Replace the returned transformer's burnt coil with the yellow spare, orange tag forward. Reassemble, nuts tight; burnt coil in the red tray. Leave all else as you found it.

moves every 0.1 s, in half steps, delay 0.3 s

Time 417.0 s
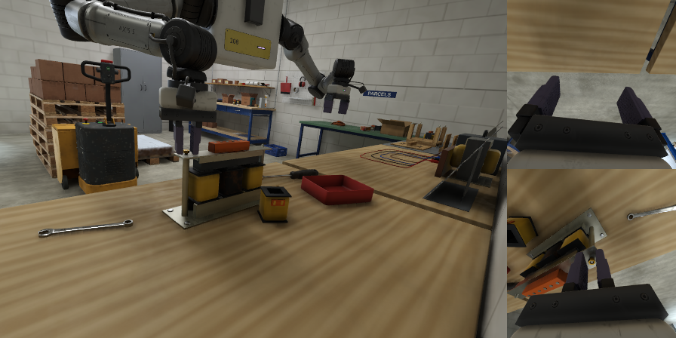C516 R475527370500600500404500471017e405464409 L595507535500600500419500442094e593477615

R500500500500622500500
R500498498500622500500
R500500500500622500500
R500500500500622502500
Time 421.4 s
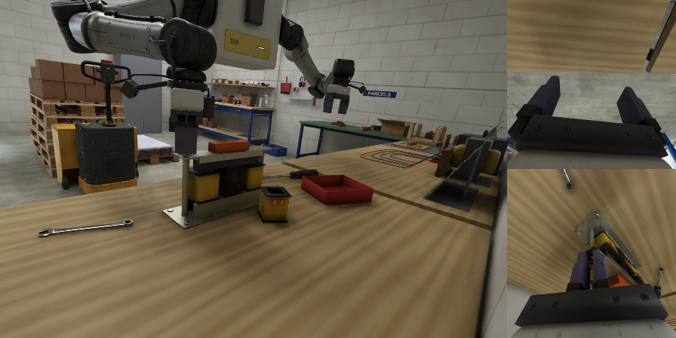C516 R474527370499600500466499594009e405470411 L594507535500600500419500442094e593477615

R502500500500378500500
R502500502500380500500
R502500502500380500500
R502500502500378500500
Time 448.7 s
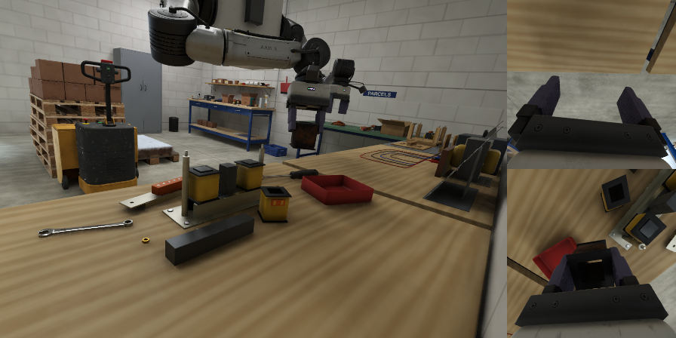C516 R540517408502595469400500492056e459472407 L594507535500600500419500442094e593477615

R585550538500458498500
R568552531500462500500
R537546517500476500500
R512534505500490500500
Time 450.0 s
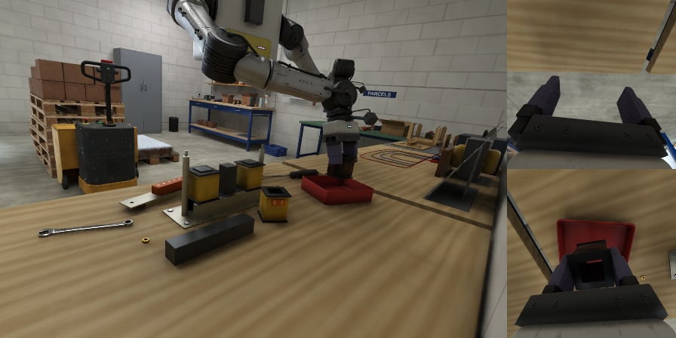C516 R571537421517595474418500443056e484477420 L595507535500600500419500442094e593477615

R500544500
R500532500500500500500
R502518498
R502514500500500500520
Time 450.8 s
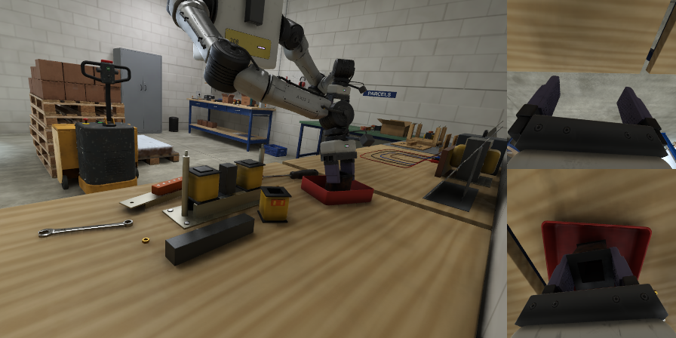C516 R571550420518595475418500443056e485482425 L595507535500600500419500442094e593477615

hold
hold
hold
hold
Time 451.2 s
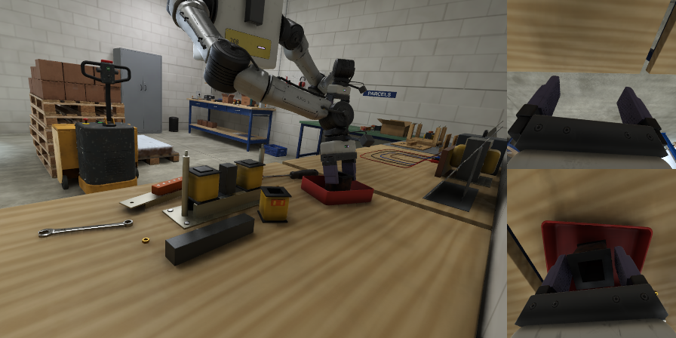C516 R571550420518595475418500443074e485482425 L595507535500600500419500442094e593477615

hold
R500488500
R498472500502502500504
R494448496504512498500
R487434487508526497500
R464438465517550489500
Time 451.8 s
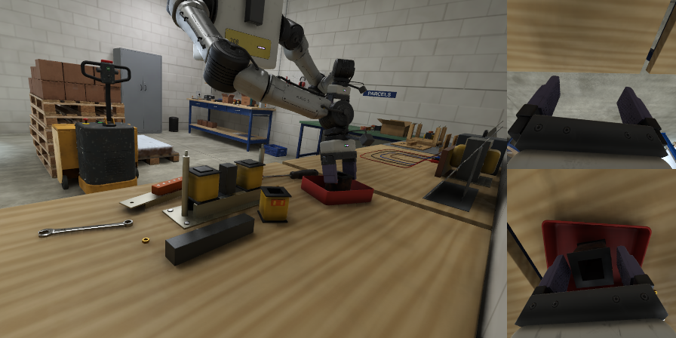C516 R571549421518595475418500443076e485482425 L595507535500600500419500442094e593477615

R440456444524574480500
R423474428524586470500
R419482424521590465500
R417490424518590471500
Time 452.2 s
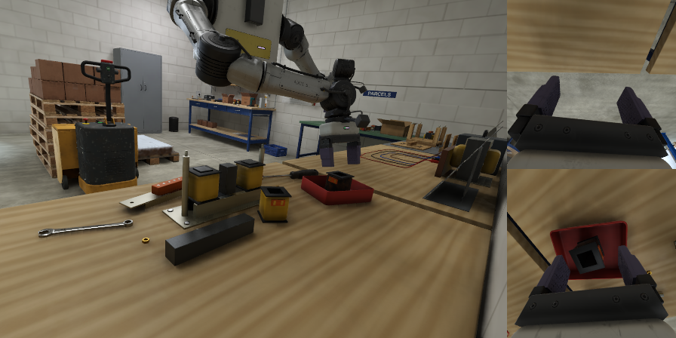C516 R566536416518596479406510466080e480479419 L595507535500600500419500442094e593477615

R417494424517590481500e419512488
R415498424518590499500
R415502426519590515500
R417508432520590533500
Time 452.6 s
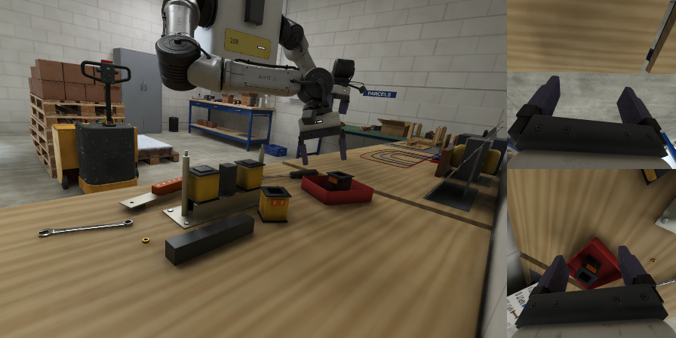C516 R549533401525595479410530531080e458484414 L595507535500600500419500442094e593477615

R420512440517586545500
R433520451513576545500
R448528464507562539500
R469532482502538526500
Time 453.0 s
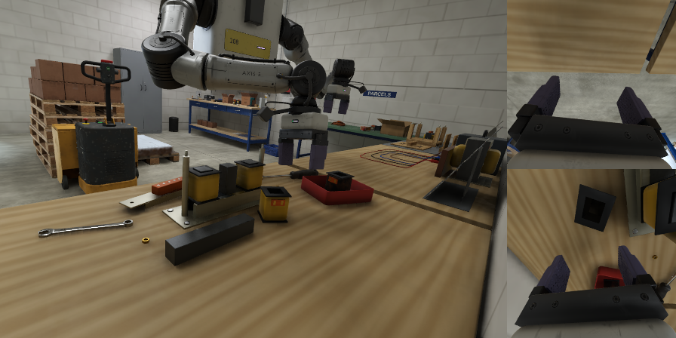C516 R531534386498599484446513583080e452483413 L594507535500600500419500442094e593477615

R488528493499518512500
R498518500
hold
hold
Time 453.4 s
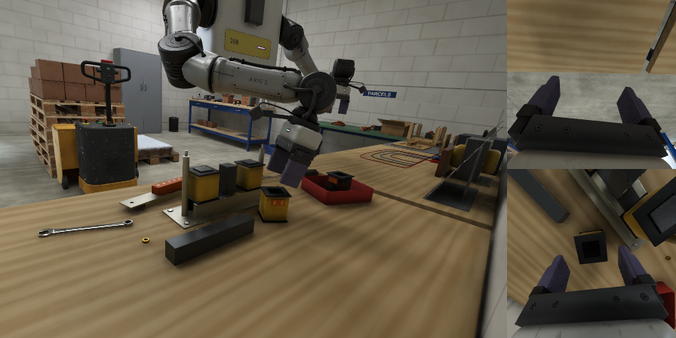C516 R522539379470595494479499598080e461482414 L595507535500600500419500442094e593477615

hold
hold
R496512498
R492526495
R488540497
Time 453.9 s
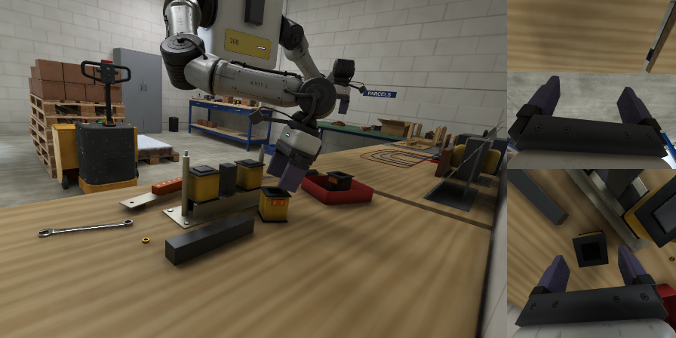C516 R522541379470595494480500598080e462483414 L595507535500600500419500442094e593477615

R486546497
R488538497
R492526499
hold
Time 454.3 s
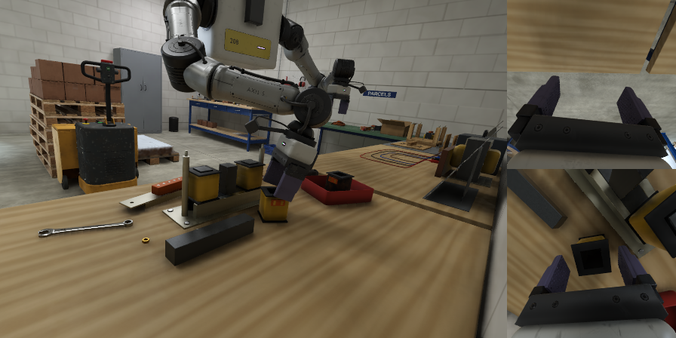C516 R520547379470595494480500598080e462484415 L595507535500600500419500442094e593477615

hold
hold
R500500498500502502460
R500500498500502502460
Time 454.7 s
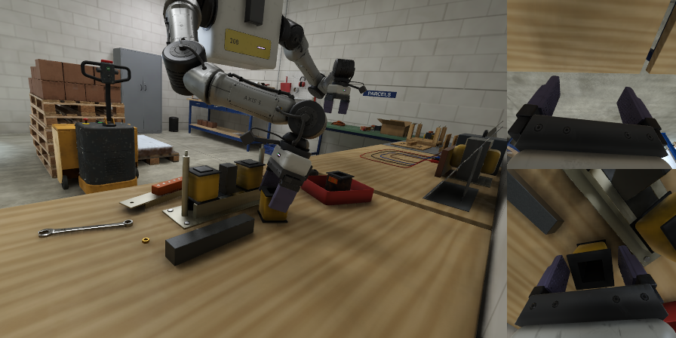C516 R519551378470595494480500598080e462486417 L595507535500600500419500442094e593477615

R500500500500500500460
hold
R498500500500500500460
R500500500500500500460
R502500500500500500490
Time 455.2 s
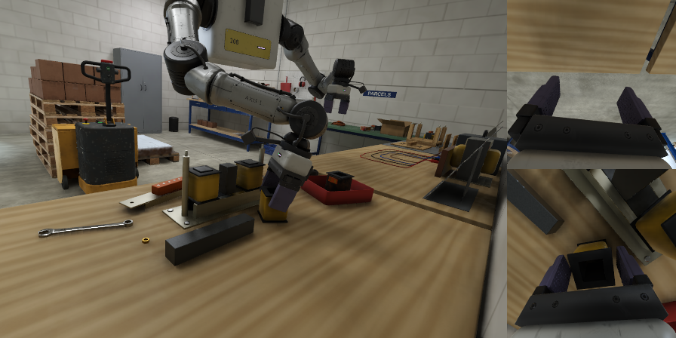C516 R519551378469595494481500598070e463486417 L595507535500600500419500442094e593477615

R500500500500500500490
R500500500500500500490
hold
hold
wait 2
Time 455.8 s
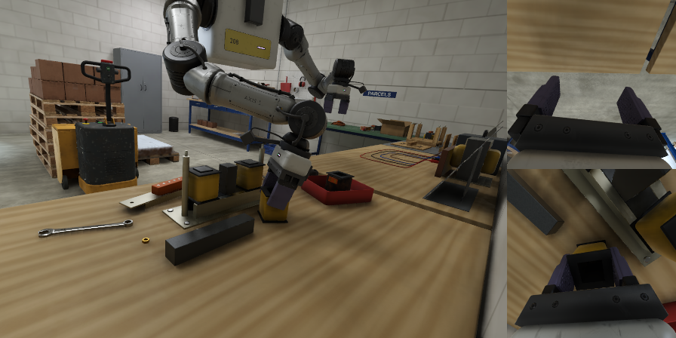C516 R519551378470595494481500598056e462486417 L595507535500600500419500442094e593477615

hold
R500488500
R500472500
R498444498
R496424500500504500500
R492420501500520500500
R490432505500540500500
R487448507500556500500
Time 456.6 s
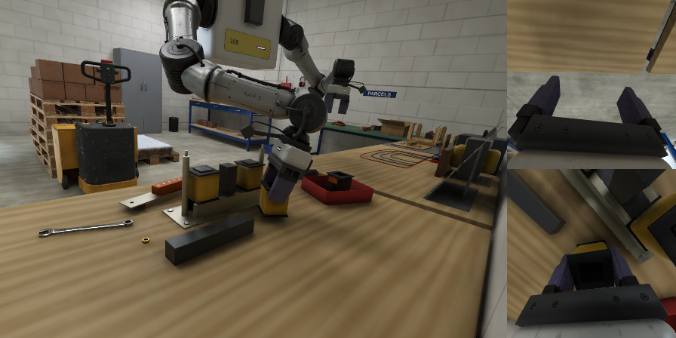C516 R518546379469595494481500598056e460485415 L595507535500600500419500442094e593477615

R487458509500566500500e488496495
R485462509500572500500e481486487
R483462509500572500500e472472478
R481464509500572500500e462466473
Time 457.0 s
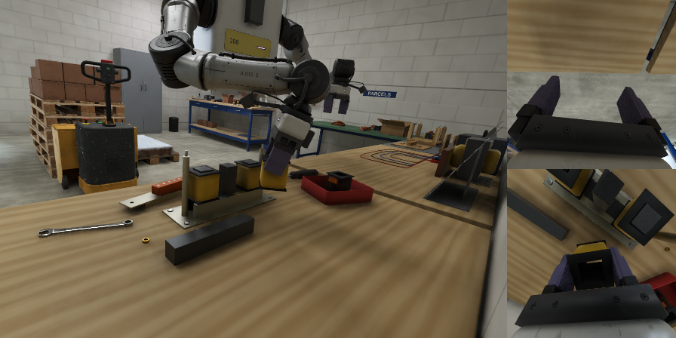C516 R516532380469595502506500600056e456482413 L595507535500600500419500442094e593477615

R479466511500570500500e456464473
R477470512500570500500e450464474
R475472512500572500500e443464478
R473476512500572500500e441480490
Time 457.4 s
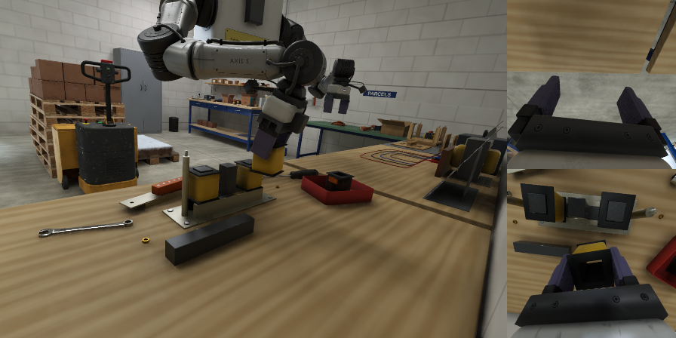C516 R513526382473595515549500587056e451478409 L595507535500600500419500442094e593477615

R471478512500572500500e440496500
R471482514500572500500e437504506
R469484512500570500500
R469486512500570500500
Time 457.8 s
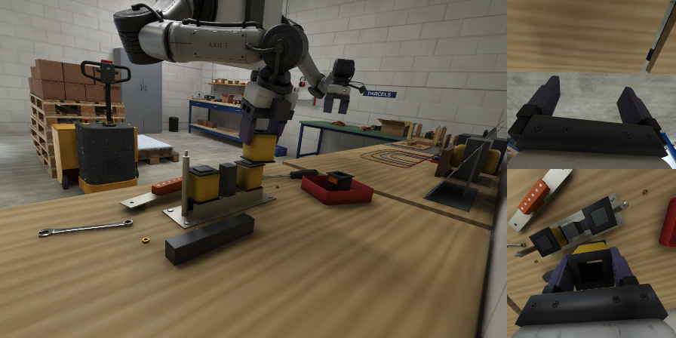C516 R508520385485595527589500546056e440472405 L595507535500600500419500442094e593477615

R467490512500572500500
R469500512500572500500
R471508510500570500500
R479520507502570500500
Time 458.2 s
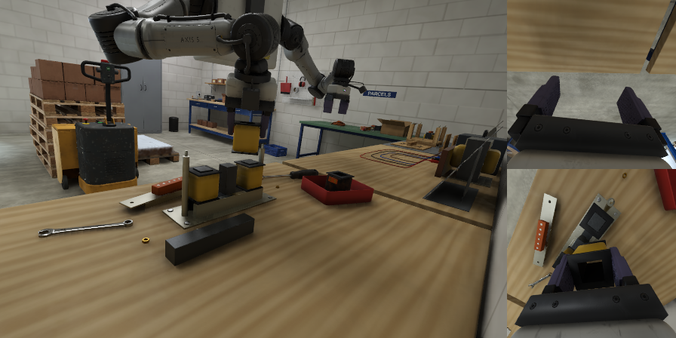C516 R501517388501595530600500497056e426474407 L595507535500600500419500442094e593477615

R488528501500566500500e462524527
R494530500500548500500e478524523
R498524500500526500500e489514513
R500512498
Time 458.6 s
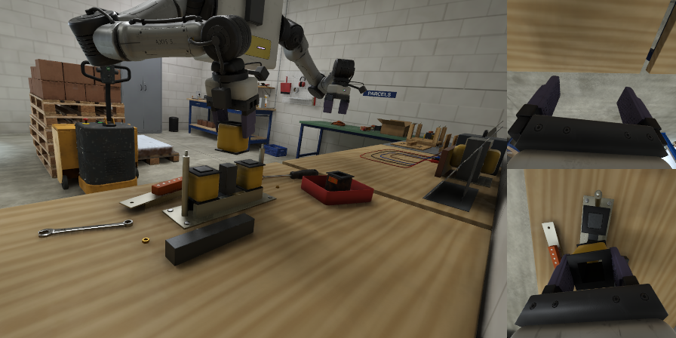C516 R496519390516595526585500448056e414476411 L595507535500600500419500442094e593477615

hold
hold
hold
hold
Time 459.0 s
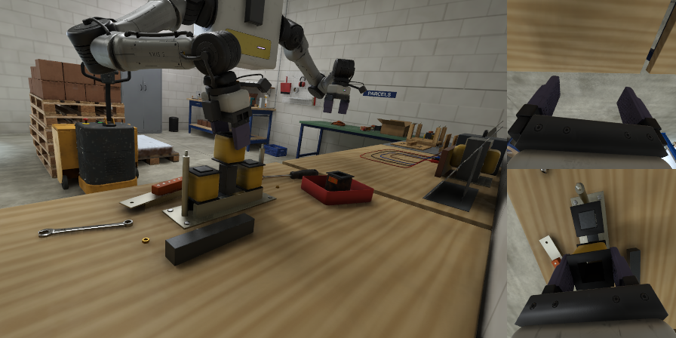C516 R495525390522595522571500429056e411479415 L595507535500600500419500442094e593477615

R500500498500500498500
R500506498502500496500
R500508500
R500506500
R500504500
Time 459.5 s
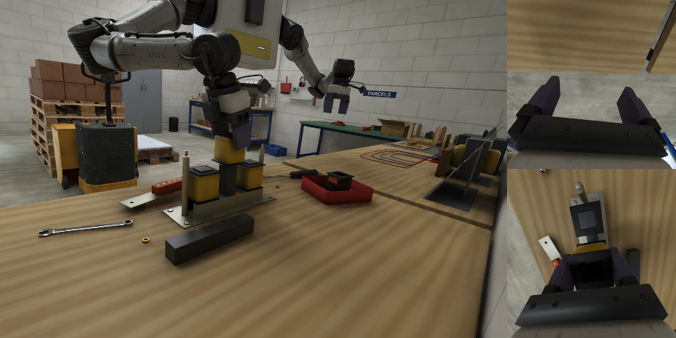C516 R495525390522595522571500429056e411479415 L595507535500600500419500442094e593477615

R500504498
hold
R500498500
hold
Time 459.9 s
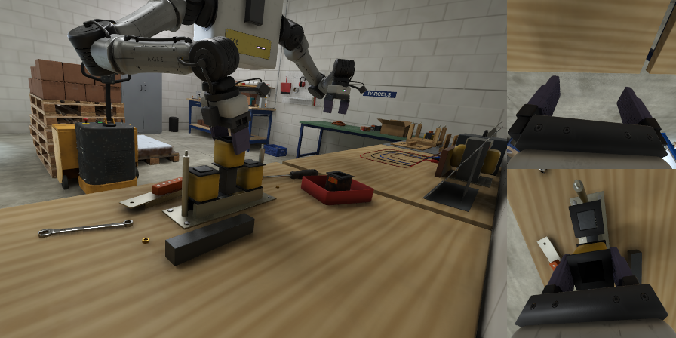C516 R495527390523595523571500429056e411480415 L595507535500600500419500442094e593477615

hold
R500510498
R500526498
R500540500
R500544500
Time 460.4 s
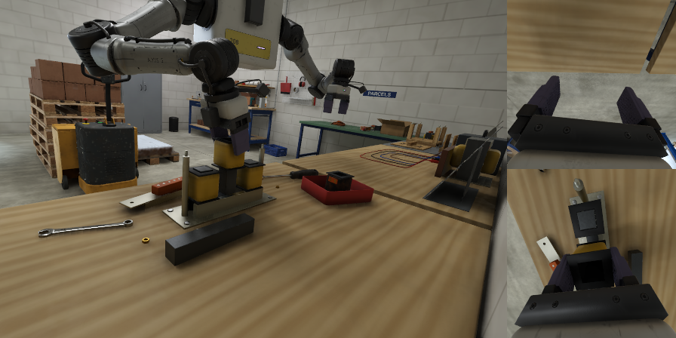C516 R495528390523595523571500429056e411480416 L595507535500600500419500442094e593477615

R500546500
R500542500
R500530500
R500520500500500500518
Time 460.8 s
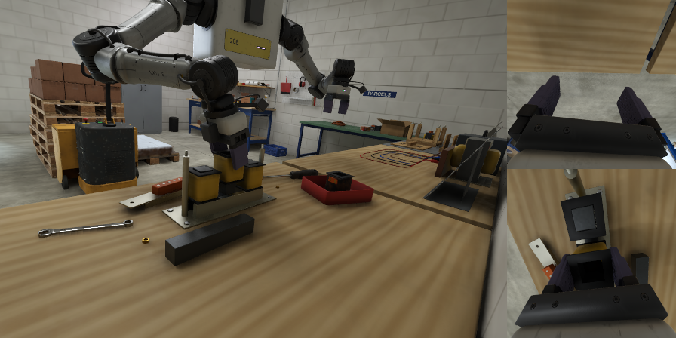C516 R495535390523595523571500429056e412483417 L595507535500600500419500442094e593477615

hold
hold
hold
hold
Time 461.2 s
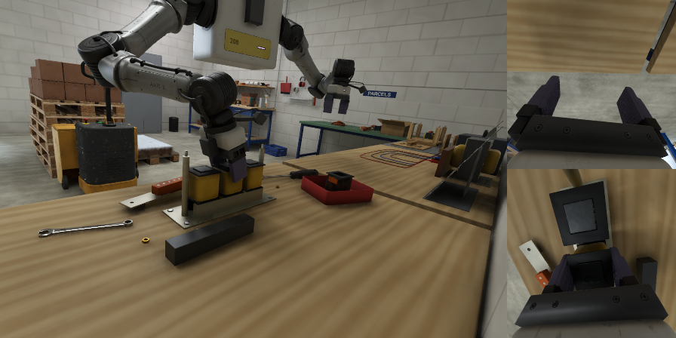C516 R495543390523595523571500429056e414486419 L595507535500600500419500442094e593477615

hold
hold
hold
R500486500
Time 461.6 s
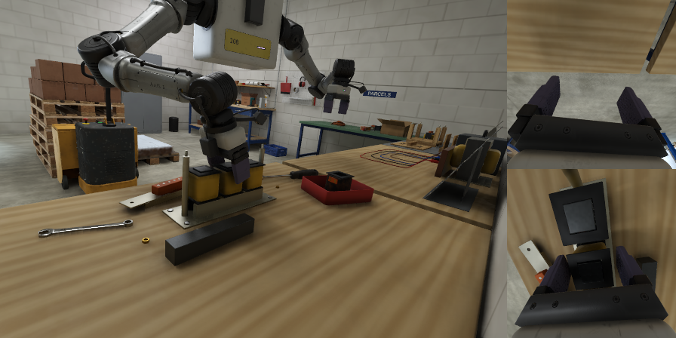C516 R495543390523595523571500429074e414486419 L595507535500600500419500442094e593477615

R500470498500500500480
R501446490
R502434478498498500500
R505444456490484499500
R507470436480464501500
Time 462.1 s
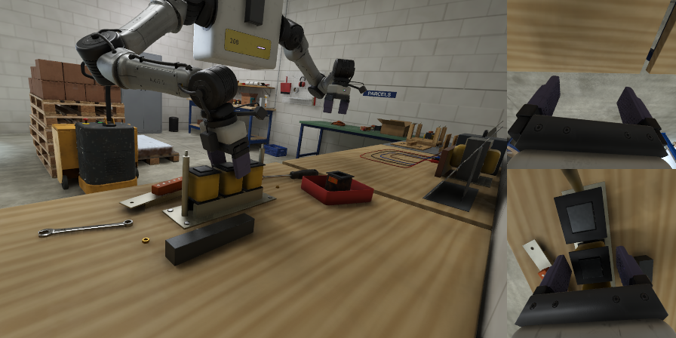C516 R495539390523595523571500429074e413485418 L595507535500600500419500442094e593477615

R504490438464438501500
R504498448448418502500
R501502456443410506500e501474484
R501502456445406510500
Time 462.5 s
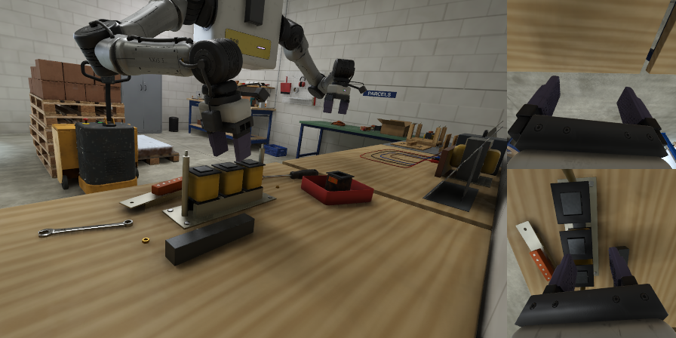C516 R496529380520597517582493443054e415480414 L595507535500600500419500442094e593477615

R503502456451404515500
R503504458457402519500
R503506458464402522500
R503508458474400524500
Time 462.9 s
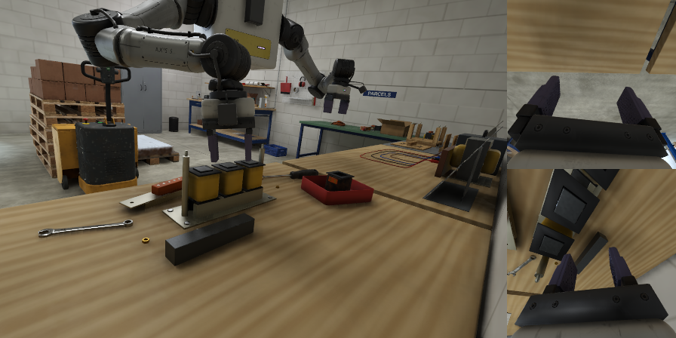C516 R496529370513598488599488510054e417475410 L595507535500600500419500442094e593477615

R503510462484398529500
R505512464492398533500e531476480
R502516466497400538500e544476479
R500518468503400542500
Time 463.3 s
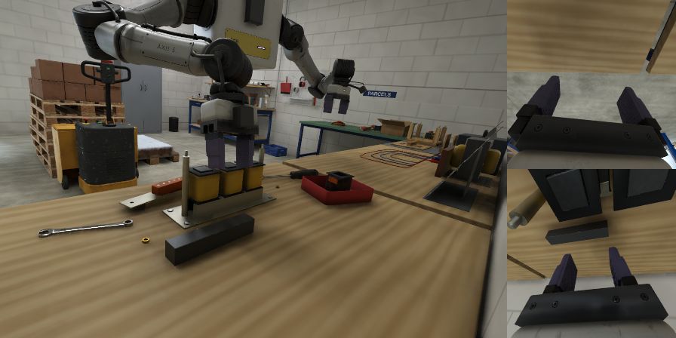C516 R497531361511596474567512573054e418472408 L595507535500600500419500442094e593477615

R498524474507400549500
R498528478508404551500
R497530484508408551500
R497530490509416547500
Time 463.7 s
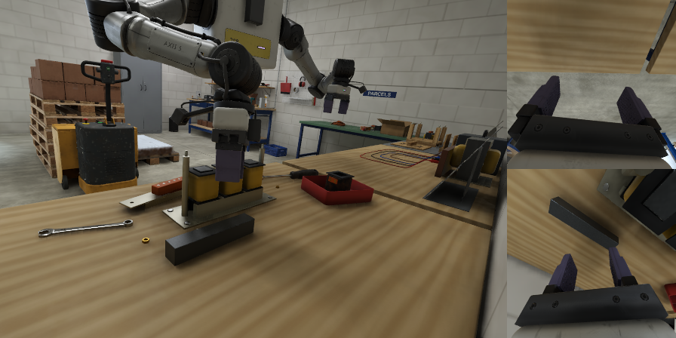C516 R497534355501598479497521598054e427468404 L595507535500600500419500442094e593477615

R496528494506442532500
R498522498503468516500
R498514500
hold
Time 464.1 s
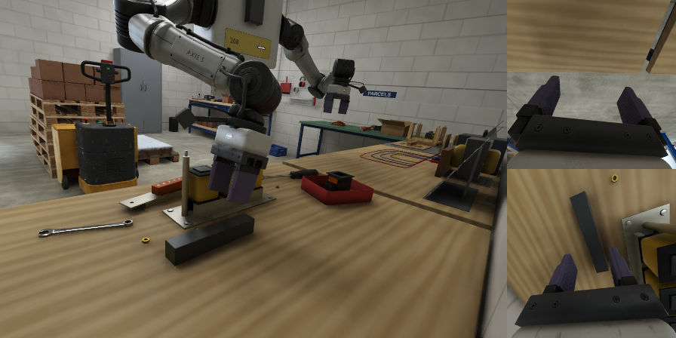C516 R497540352482596479440506580054e441467403 L595507535500600500419500442094e593477615

hold
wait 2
R498510498
R494524496500498500500
R490542493
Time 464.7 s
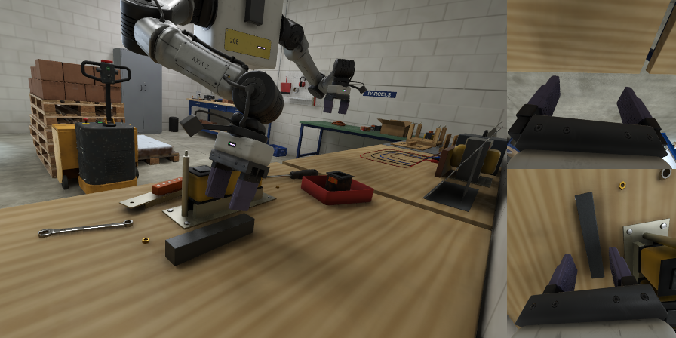C516 R496543351478595478429500571054e443468403 L595507535500600500419500442094e593477615

R489554489
R489556487
R489548489
R493532491
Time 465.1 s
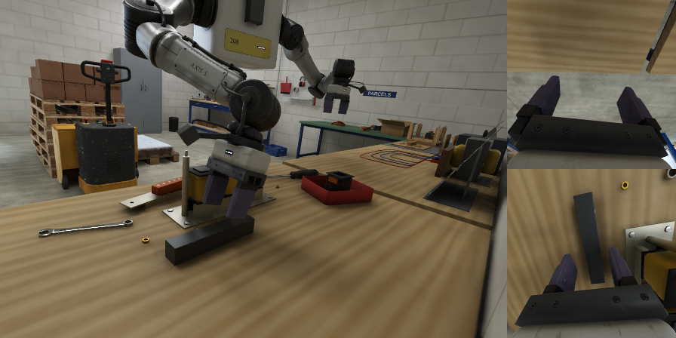C516 R495548350478595478429500570054e445470404 L595507535500600500419500442094e593477615

R494520496
R498510498
hold
hold
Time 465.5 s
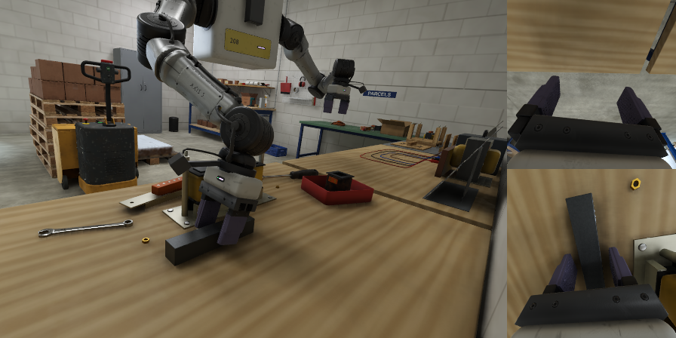C516 R493558348478595478429500570054e450475407 L595507535500600500419500442094e593477615

R500498498500500500460
R500498498500500500460
R500500500500500500460
hold
